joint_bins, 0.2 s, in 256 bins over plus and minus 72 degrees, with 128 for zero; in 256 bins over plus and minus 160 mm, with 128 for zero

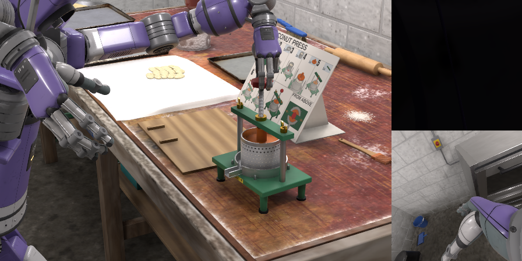R joints 90 131 -28 122 105 -76 114, 303 -459 1324, 72 32 -61, 12 -93 -34, 96, tips 15 -12 123, 21 106 124, 4 106 125, -13 107 122. L joints 107 39 -54 50 101 -100 -68, 587 269 1117, 0 1 -100, -12 99 1, 52, tips 17 -13 124, 24 -80 125, 6 -80 126, -10 -41 58. Torso joints 462. Base. Camera 470 -1335 1678, -3 92 -40, 100 3 -3

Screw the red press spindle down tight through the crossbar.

128 128 128 128 128 128 128 255 128 128 128 128 128 128 128 128 128 128 128 128 120 141 130 157 119 149 173 153 127 129 128 128 127 128 128 127 128 128 129 132 128 128 128 128
